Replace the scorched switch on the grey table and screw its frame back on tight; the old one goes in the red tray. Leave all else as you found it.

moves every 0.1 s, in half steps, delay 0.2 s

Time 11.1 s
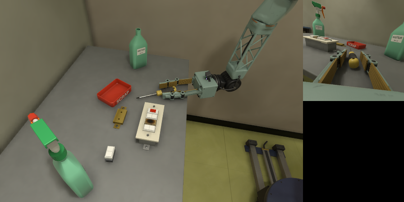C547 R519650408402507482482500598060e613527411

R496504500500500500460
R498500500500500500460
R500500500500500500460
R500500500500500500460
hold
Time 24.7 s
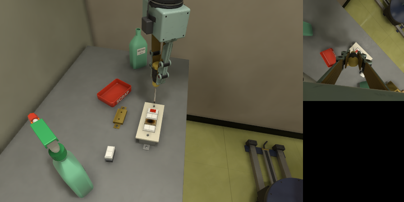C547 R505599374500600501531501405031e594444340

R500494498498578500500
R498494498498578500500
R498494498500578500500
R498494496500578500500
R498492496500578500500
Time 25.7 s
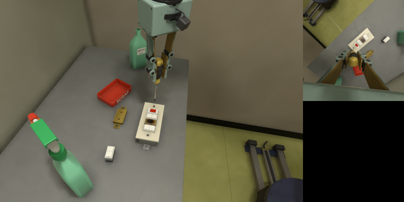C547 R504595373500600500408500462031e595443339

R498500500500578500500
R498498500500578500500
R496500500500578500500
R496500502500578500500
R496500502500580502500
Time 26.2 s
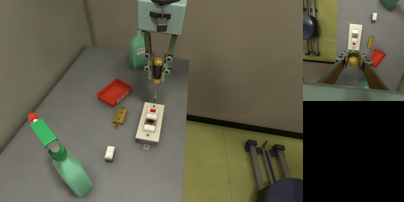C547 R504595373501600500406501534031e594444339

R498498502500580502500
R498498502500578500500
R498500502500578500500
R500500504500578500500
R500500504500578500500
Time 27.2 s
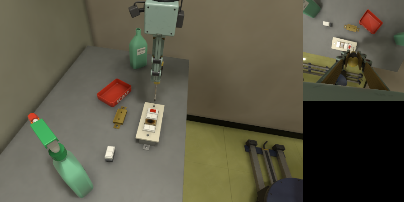C547 R503595374500600499515501599031e594444340

hold
hold
R500512500
R500524502
R500534502
R500532500
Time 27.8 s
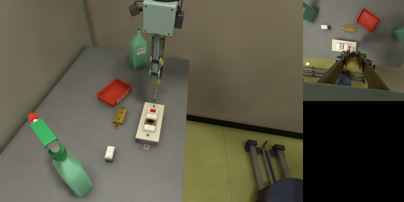C547 R503597374500600499518501598031e593446340

R500524500
R500516500502494500500
R500506498500472500500
R500504498502448500500
R500504498500430500500
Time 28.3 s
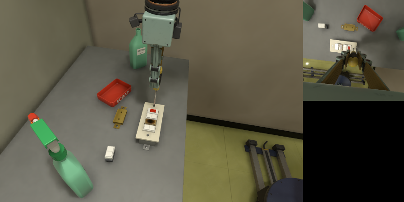C547 R503603374500600500514500599031e591449341

R502504496500422500500
R502504496500418500500
R502504496500416500500
R502504498500416498500
R502504498500416498500
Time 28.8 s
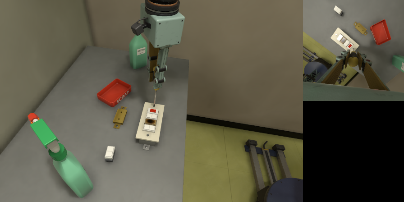C547 R503603373500600500448500585031e592448340

R504504498500418500500
R504504498502418500500
R502504498502416498500
R502504500502416498500
R504504500500418498500
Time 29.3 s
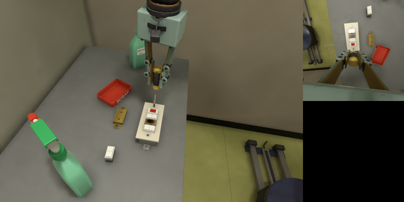C547 R504603373500600500403500524031e592448340

R504504502500418500500
R504504500502416500500
R502504500502418498500
R502504502502418498500
R502504504500416500500
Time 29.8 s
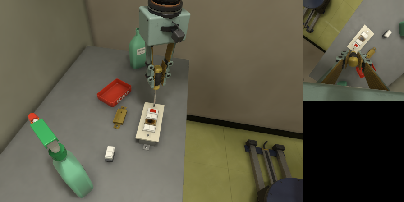C547 R505603373500600500414500449031e592447340

R504504504500418500500
R502504502502418500500
R500504502502418498500
R500504504502418498500
R500504504500418500500
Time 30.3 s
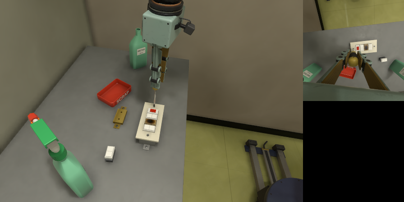C547 R505603373500600500475500403031e593447340

R502504504500418502500
R500504502502418500500
R496504502502418498500
R498504502502418500500
R500504504500418502500
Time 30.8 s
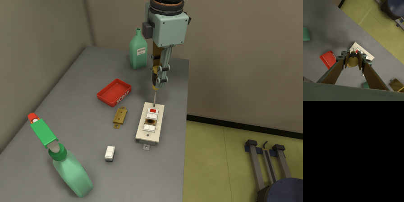C547 R505603374500600500549500413031e592447340

R498504504500418500500
R496504502502422498500
R498504500502436500500
R500504500502452502500
R500504502500474500500
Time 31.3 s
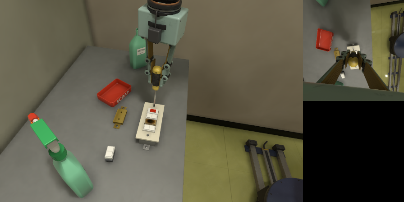C547 R504603375500600500595500470031e592448341

hold
R500504500
hold
hold
R500500502500500500500
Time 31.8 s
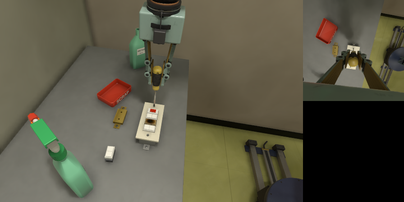C547 R504603375500600500599500486031e592448341

R500494500500502500500
R500488500500514500500
R500484500502530500500
R502486500500552500500
R504490498500568500500
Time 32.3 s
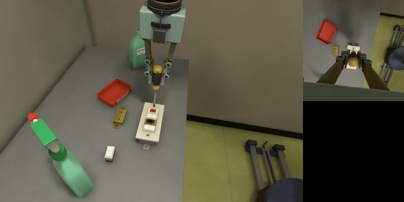C547 R504602375500600500598500478031e593447340

R504492498500576500500
R502492498500578500500
R500492498500578500500
R500494498498576500500
R502494496500578500500
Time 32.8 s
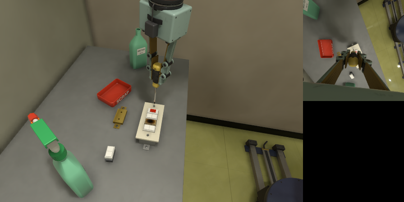C547 R505599375500600501563501423031e594445340

R502492496500578500500
R500492496500578500500
R500492498500576500500
R500494498498578500500
R500494496498578500500
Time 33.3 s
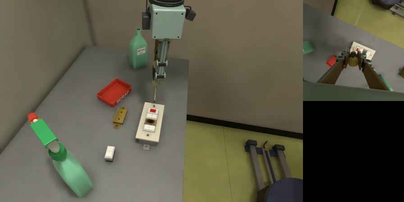C547 R505597374500600501495501400031e595443339

R498494498500578500500
R496492498500578500500
R496494498500578500500
R498496498500578500500
R498498498500578500500
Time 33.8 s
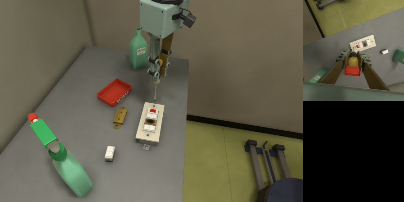C547 R505595373500600500429500430031e595443339

R498498498500580500500
R498500498500580500500
R496500500500578500500
R496500500500578500500
R496500500500580500500
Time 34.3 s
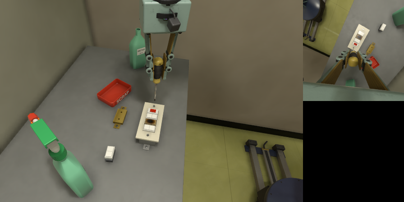C547 R504595373501600500400501497031e594443338

R498500502500578500500
R498498502500578502500
R498500502500578502500
R498500502500578500500
R498500502500580500500
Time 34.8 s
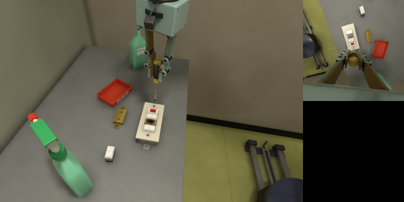C547 R503595373500600500425500566031e594444339

R498500504500580500500
R500498504500580500500
R500500504500576500500
R500500502500562500500
R500500502500542500500
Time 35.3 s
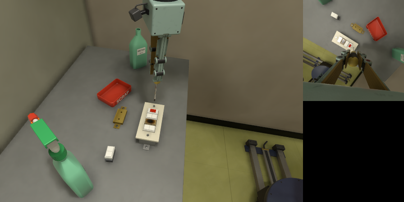C547 R503595374500600500491500600031e594445339

R500498500500522500500
hold
R500500500500502500500
hold
hold
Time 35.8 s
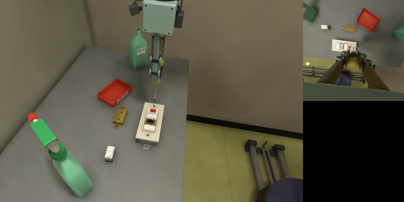C547 R503595374500600500518501598031e594444340

R500510500
R500524500
R500534500
R502530500
R500522500502498500500
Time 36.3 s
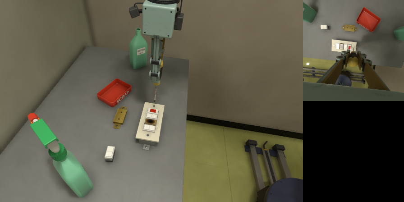C547 R503599374500600499519501598031e593447340

R500516500502492500500
R500508498500472500500
R500504498500450500500
R500504498500432500500
R500504496500420500500
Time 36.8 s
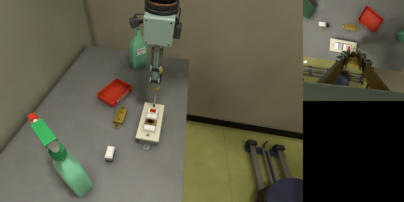C547 R503603374500600500504500600031e592449340

R502504496500418500500
R502504496500418500500
R502504498500416498500
R502504498500416498500
R502504498500418500500
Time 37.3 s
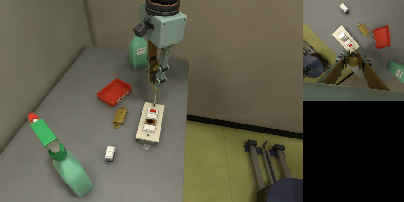C547 R503603373500600500435500576031e592448340

R504504498500418500500
R504504498500416500500
R502504500502416498500
R502504500502418498500
R502504500500418500500
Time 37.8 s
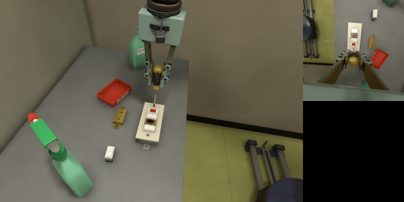C547 R504603373500600500400500508031e592447340

R504504502500418500500
R504504502500418500500
R502504502502418500500
R502504502502418500500
R502504502502418500500
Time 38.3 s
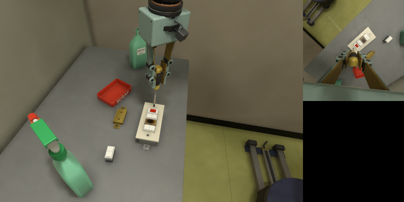C547 R505603373500600500423500436031e593447340

R500504502500418498500
R500504504500418500500
R500504504500418500500
R500504502502418500500
R498504502502418500500
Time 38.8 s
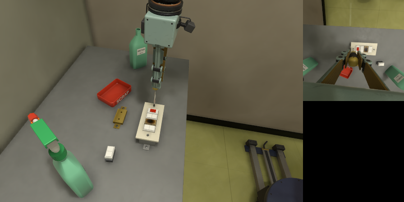C547 R505603374500600500490500401031e593447341

R498504502502418500500
R500504504500418500500
R498504504500420500500
R498504504500420500500
R498504502500418500500
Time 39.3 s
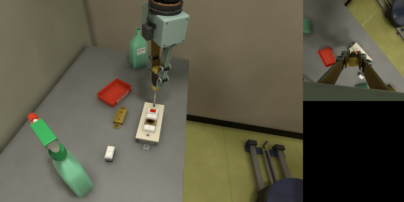C547 R505603374500600500562500422031e593447341

R498504502500420500500
R498504500500434500500
R498504500500452500500
R500504500500474500500
hold
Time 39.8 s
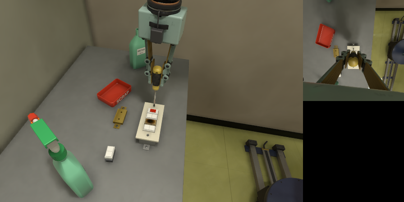C547 R504603375500600500598500479031e592448341

hold
hold
R500498500
R500494500500504500500
R500488500500516500500
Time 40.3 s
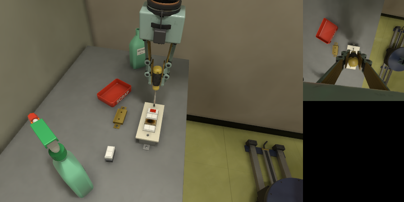C547 R504603375500600500599500486031e592448341

R502484500500532500500
R502486498500552500500
R502490498500568500500
R502494498500576500500
R504494498500576500500
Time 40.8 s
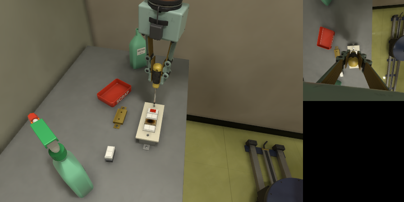C547 R504600375500600500587500450031e594446340

R502492498500578500500
R502492498500578500500
R500492498500578498500
R500492496500578500500
R500494496500578500500
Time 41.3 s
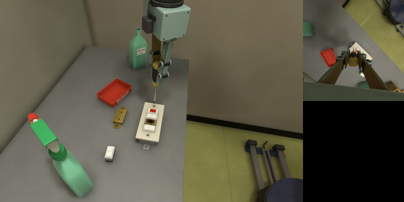C547 R505598374500600500531501405031e594444340

R500494496500578500500
R498494498498578500500
R500492498498576500500
R500492498500578500500
R498494496500578500500
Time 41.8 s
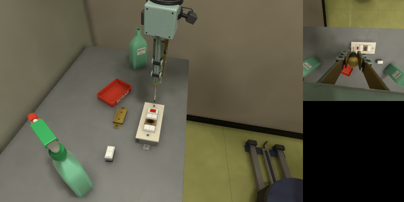C547 R505596373500600500459500409031e595443339

R496494496500578500500
R496496498500578500500
R498498500500578500500
R498500500500578500500
R498500498500578500500
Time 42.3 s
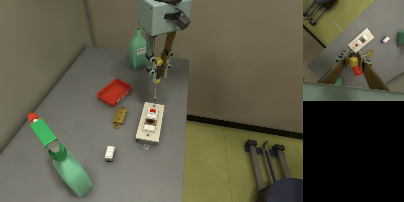C547 R504595373500600500408500461031e595443339

R496498498500578500500
R496500500500580500500
R498500502500580500500
R498500502500578500500
R498498502500578500500
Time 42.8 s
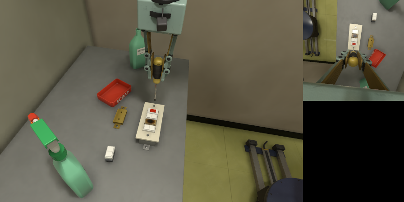C547 R503595373501600500406501535031e594444339

R496500502500580500500
R498500502500580500500
R498500502502578500500
R498498502502578502500
R498500504500578502500
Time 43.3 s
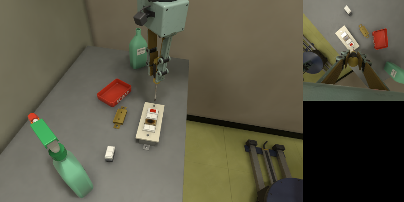C547 R503595373501600500455501589031e594444339

R502500504500576500500
R502500502500562500500
R500498500500544500500
R500498502500524500500
hold
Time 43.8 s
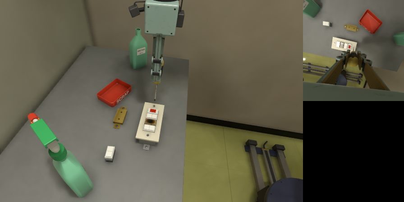C547 R503595374500600500515500599031e594444339

R500500500
hold
R500502500500500500500
R500512500
R500524498
R500532498
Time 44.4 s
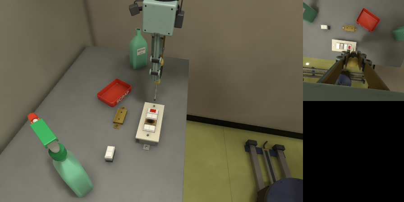C547 R503596374500600500518500598031e594445340

R500530500
R498524500
R500516500500494500500
R500508498500472500500
R500504498500448500500
